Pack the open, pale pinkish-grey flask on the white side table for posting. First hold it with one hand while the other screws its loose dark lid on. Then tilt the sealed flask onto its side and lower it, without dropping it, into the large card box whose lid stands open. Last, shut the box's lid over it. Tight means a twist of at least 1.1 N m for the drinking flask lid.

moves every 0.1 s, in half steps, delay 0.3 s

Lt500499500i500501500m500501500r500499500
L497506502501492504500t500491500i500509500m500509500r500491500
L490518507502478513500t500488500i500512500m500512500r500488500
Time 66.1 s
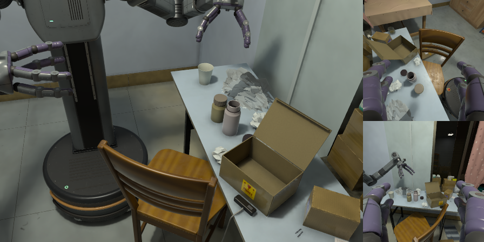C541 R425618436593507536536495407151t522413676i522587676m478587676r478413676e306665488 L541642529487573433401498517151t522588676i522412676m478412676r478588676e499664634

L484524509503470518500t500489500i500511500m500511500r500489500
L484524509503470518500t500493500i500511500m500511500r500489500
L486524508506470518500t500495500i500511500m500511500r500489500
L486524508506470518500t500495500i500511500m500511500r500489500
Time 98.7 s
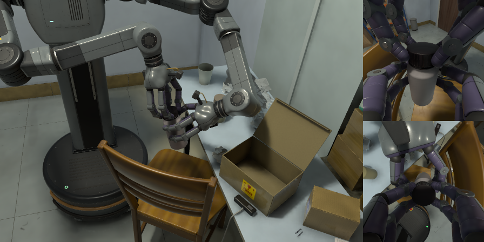C541 R494684476526595484455498411032t522474675i522526675m478526675r478476675e370643478 L498700474418555515524509597053t522534675i522462677m478460677r478536673e533626562

Rt500506498i500491497m500491497r500509497
R494502502501502502500t500499500i500501500m500501500r500499500 Lt500480494m500541485
Rt500498500i500502500m500502500r500498500
Rt500497500i500502500m500502500r500497500
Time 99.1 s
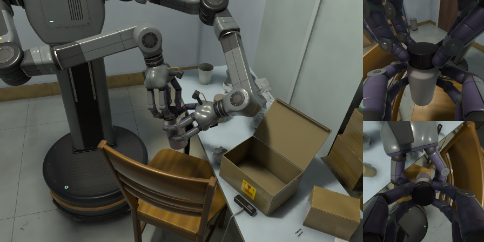C541 R494684476526595484460495409033t522474675i522526675m478526675r478476675e370642478 L498700474418555515524509597052t522534675i522463676m478460677r478536673e533626562

Rt499497500i500503500m500503500r500496500
Rt499494500i500506500m500506500r500492500
R497500502500500500500t500494500i500506500m500506500
Rt500495500i500505500 Lt500479493i500533488m500539486r500465490
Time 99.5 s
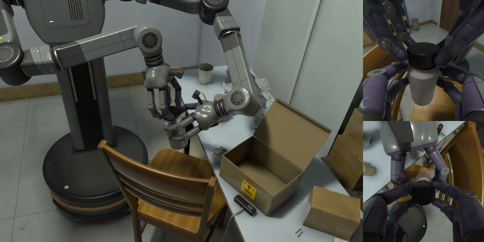C541 R493684476526595484460496409041t522470676i522530676m478528675r478473675e370642478 L498700474418555513522510597052t522535675i522464676m478461676r478537674e533626563

Ri500501500
R497494500t500496500i500504500m500506500r500494500
R489458505t500493500i500508500m500510500r500490500e494482492
R479426512e494472487
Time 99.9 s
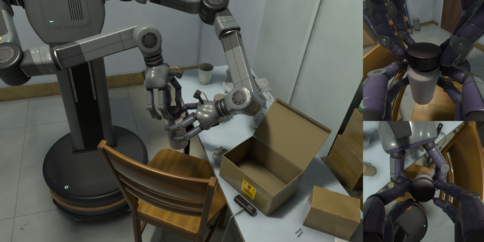C541 R493685477526595484459496409054t522463676i522536676m478535675r478466675e370643478 L498699474417554512520510597050t522535675i522465675m478462676r478538675e533626564

R483444510
R493482505t500499500
hold
hold
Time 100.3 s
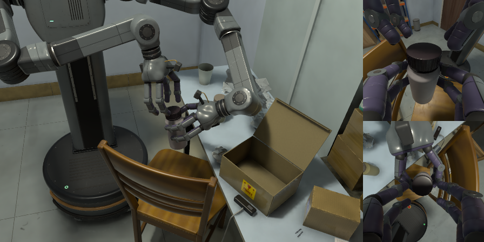C541 R491676478526595484459496409067t522456676i522543676m478543675r478457675e369640477 L498699474417554512520510597050t522534675i522465675m478462676r478538675e533626564

hold
hold
R475466496497498500500t500492500i500509500m500509500r500491500 L523482523487500489500
R449438487496494501500t500485500i500515500m500515500r500485500 L550466543477502477500
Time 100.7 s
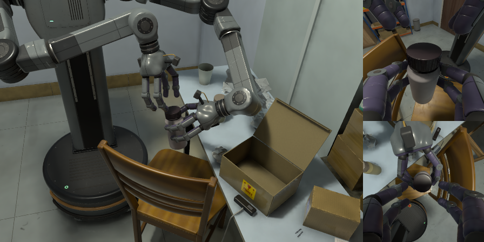C541 R490674478525595484459496409070t522455676i522544676m478545675r478456675e369639476 L498699474417554512520510597049t522534675i522466675m478462676r478538675e533626564

R428438475494492502500 L563458551471502474500
R417454463492490503500m500507500r500492500e430486474 L559460549474502474500
R414464451490488503500e421486475 L561464538476502473500
R412468449490488503500e420490481 L561470528479504471500
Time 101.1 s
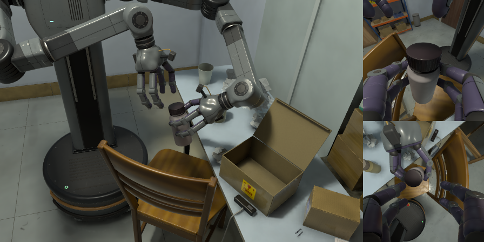C541 R485667476526595483461494408085t522447676i522552676m478552676r478448676e365637474 L504696478422562507522517596049t522534675i522466675m478462676r478538675e535622573

R412470449491490504500e421490485 L559472522481506469500
R412470452491490504500e421488490 L559474517482506468500
R412468452491488504500e419488494 L560478512484506467500
R412468452491488504500e420488498 L558482503486508466500
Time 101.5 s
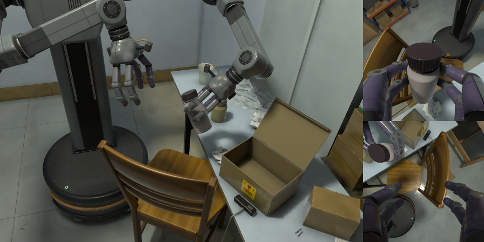C541 R467659467527594478469487406099t522441676i522559676m478559676r478440676e349635469 L518689486436577495529530591049t522534675i522466675m478462676r478538675e536616591

R414468451491490504500e422486501 L556488492488508466500
R415468450491490504500 L556492485490508465500
R414468451490488503500 L554496479492510464500
R419470455490490503500 L555496473495510465500
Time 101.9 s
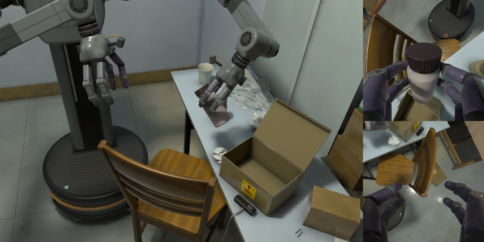C541 R448652457527593473478479405099t522441676i522559676m478559676r478440676e330633468 L532685488457589487541533585049t522534675i522466675m478462676r478538675e535614599

R450482474495494503500 L551502464496510463500
R484496492 L551508454496512463500
L552514449497512465500
L551516444499512464500
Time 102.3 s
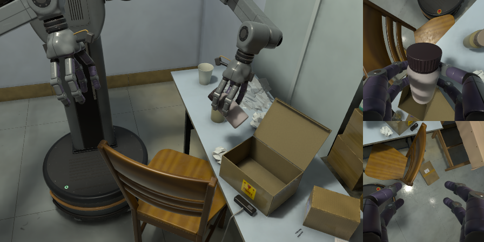C541 R429645446528591468486471405099t522441676i522559676m478559676r478440676e313631470 L545684484480597483555525580049t522534675i522466675m478462676r478538675e535614598

L546518438501512463500
L542520431503514463500
L542526424503514463500e499500420
L542532421503512466500e494498416
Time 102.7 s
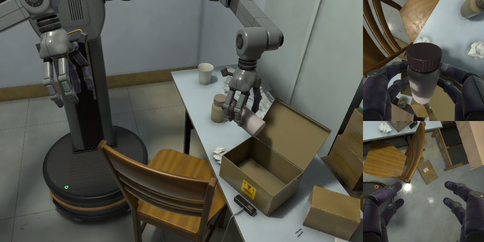C541 R428644445527591468488471405099t522441676i522559676m478559676r478440676e311631471 L558687473504598482567511574049t522534675i522466675m478462676r478538675e536614589

L536548430502512469500
L526562447503510476500
L512544472501504484500
L501514492
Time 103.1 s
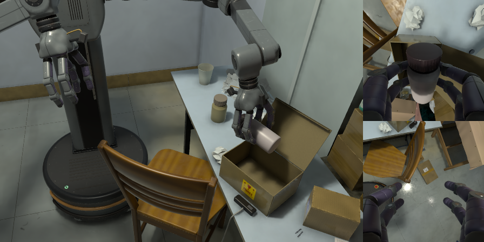C541 R427644445527591468487471405099t522441676i522559676m478559676r478440676e311630471 L568692457528595483574490566049t522534675i522466675m478462676r478538675e536614572

hold
hold
L500500500
hold
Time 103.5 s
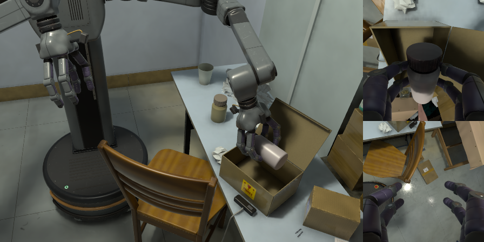C541 R427644444527591468487471405099t522441676i522559676m478559676r478440676e311630470 L573701450538591483575480563049t522534675i522466675m478462676r478538675e534616563

R500500497
hold
R500500500
hold
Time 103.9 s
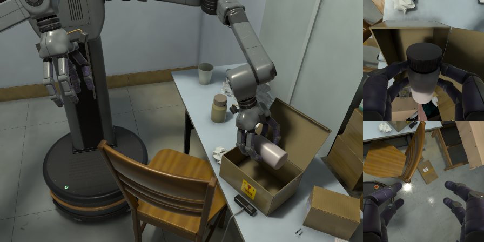C541 R427644445527591468487471405099t522441676i522559676m478559676r478440676e311630471 L573701450538591483575480563049t522534675i522466675m478462676r478538675e534617564

hold
hold
L499536498501500504500
L500574497503500508500
L502590499
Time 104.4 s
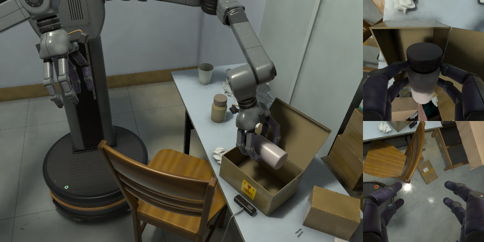C541 R427644444527591468487471405099t522441676i522559676m478559676r478440676e312630470 L573701450538591483575480563049t522534675i522466675m478462676r478538675e534617564

L502584499
L498570501
L498552501
L498538501
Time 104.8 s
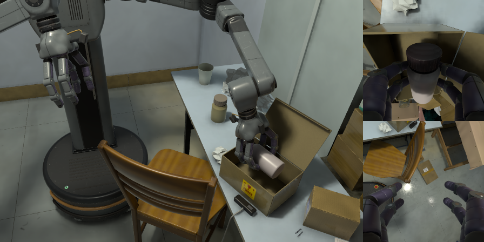C541 R428644444527591468487471405099t522441676i522559676m478559676r478440676e312630470 L573714449535593485576482563049t522534675i522466675m478462676r478538675e533621559

L501530502
L500526500
L498524501t500485496i500524493m500531490r500473493
L498514501t500495499i500508499m500511498r500491499
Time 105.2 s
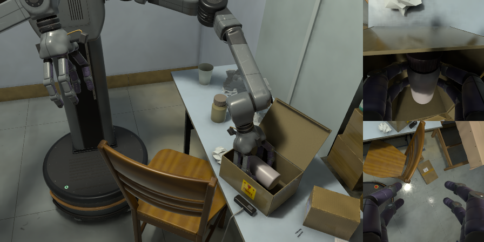C541 R427644444527591468487471405099t522441676i522559676m478559676r478440676e312630470 L573727449535592484576482563049t522534675i522466675m478462676r478538675e531625556

Lt500501500i500499500m500499500r500501500
Lt500501500i500498500m500498500r500501500
Lt500502500i500497500m500497500r500502500
Lt500503500i500495500m500496500r500503500
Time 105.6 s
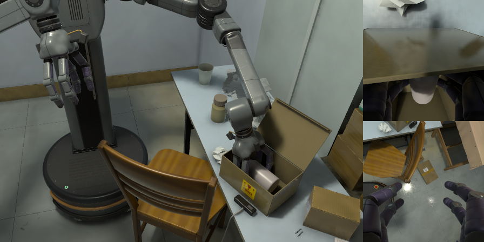C541 R427644444527591468487471405099t522441676i522559676m478559676r478440676e312630470 L573732450535592484576482563050t522535675i522466675m478461676r478538675e531627555

Lt500506500i500491501m500496500r500504500
Lt500507500i500489501m500498500r500504500
Lt500507501i500488502r500501501
Li500488502
